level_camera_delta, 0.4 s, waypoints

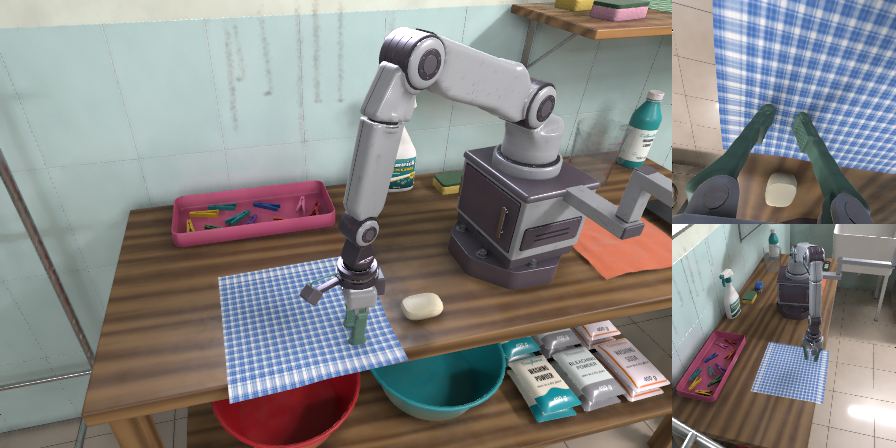R 31 606 559, -1 100 0, -20 0 98, 25. Camera 622, 0 57 82, 100 0 0

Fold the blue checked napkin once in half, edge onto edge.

R500494499500500500504
